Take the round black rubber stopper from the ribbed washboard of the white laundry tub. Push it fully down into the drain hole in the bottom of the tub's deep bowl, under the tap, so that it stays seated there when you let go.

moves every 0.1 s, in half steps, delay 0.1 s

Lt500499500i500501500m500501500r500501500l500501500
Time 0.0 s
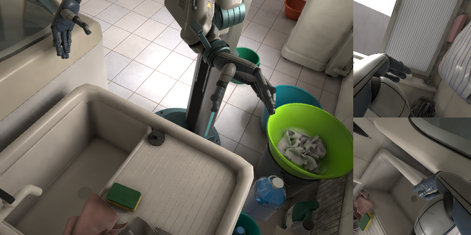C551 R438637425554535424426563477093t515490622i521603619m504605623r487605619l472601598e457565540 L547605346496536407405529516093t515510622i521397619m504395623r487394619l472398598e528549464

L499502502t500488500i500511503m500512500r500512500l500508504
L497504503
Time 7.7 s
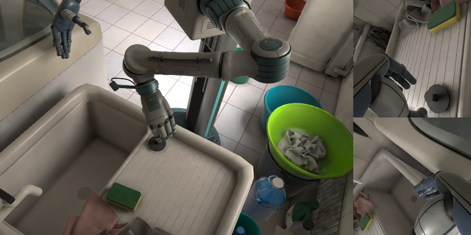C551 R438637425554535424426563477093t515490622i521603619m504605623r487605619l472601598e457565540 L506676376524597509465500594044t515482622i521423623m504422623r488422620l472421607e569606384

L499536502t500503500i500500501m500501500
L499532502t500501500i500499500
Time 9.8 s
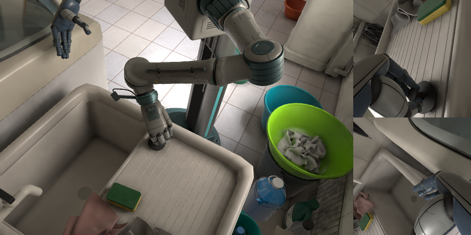C551 R438637425554535424426563477093t515490622i521603619m504605623r487605619l472601598e457565540 L506686376524597509465500594010t515465621i521440622m504441622r488445619l473443608e566607384

L500460500t500495499i499504499m500502500r500502501l500502500
L500448500t501494498
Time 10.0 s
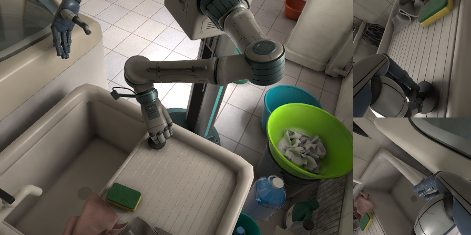C551 R438637425554535424426563477093t515490622i521603619m504605623r487605619l472601598e457565540 L506683376524597509465500594010t515466622i522441622m504441622r488445619l473443608e567607384

L500434500t501493498i499504499
L500426500t501492498i500505499m500501500
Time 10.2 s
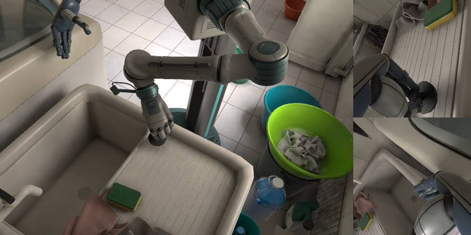C551 R438637425554535424426563477093t515490622i521603619m504605623r487605619l472601598e457565540 L506678376524597509465500594009t515465622i521441622m504442622r488446620l473444607e569607384

L501442498i500506499m500501500
L501464498t502491497
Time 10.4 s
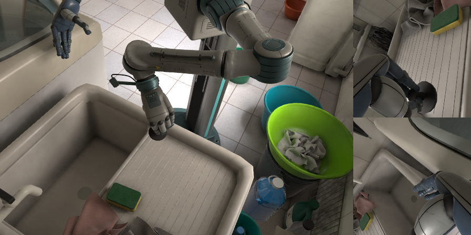C551 R438637425554535424426563477093t515490622i521603619m504605623r487605619l472601598e457565540 L506669376524597509465500594008t515465621i521441622m504443622r488447620l473445607e570605385

L500484500m500502499r500501500l500501500
Lt502493498m500502500
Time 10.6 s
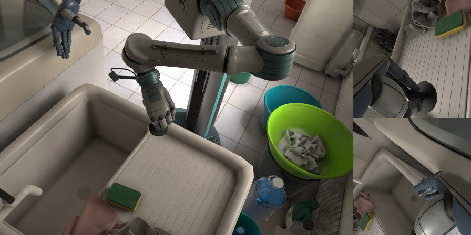C551 R438637425554535424426563477093t515490622i521603619m504605623r487605619l472601598e457565540 L506665376524597509465500594007t514465622i521442622m504443622r488447620l473445607e571604385

L500500500t501496499i500504499m500501500
Lt501497499i500503499
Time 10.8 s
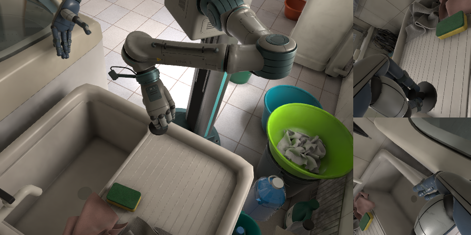C551 R438637425554535424426563477093t515490622i521603619m504605623r487605619l472601598e457565540 L506665376524597509465500594007t515464621i521442622m504443622r488447620l473445607e571603385

L498500499t501498499i500502499
L488500498500504500500t501498500m500499500
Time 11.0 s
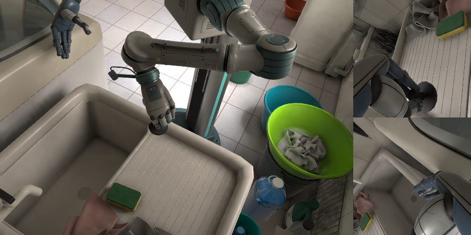C551 R438637425554535424426563477093t515490622i521603619m504605623r487605619l472601598e457565540 L506665376524597509465500594007t515465622i522442622m504443623r488448620l473445607e571603385

L474500494500510500500t501498500
L449502486500518500500i499501500
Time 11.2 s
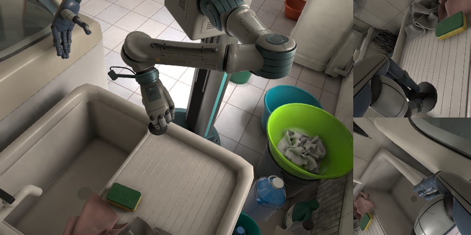C551 R438637425554535424426563477093t515490622i521603619m504605623r487605619l472601598e457565540 L505665376524597509466500594008t515466622i522442622m504443622r488448620l473445607e570602385

L426502482500524500500
L407504480500530500500t501498499
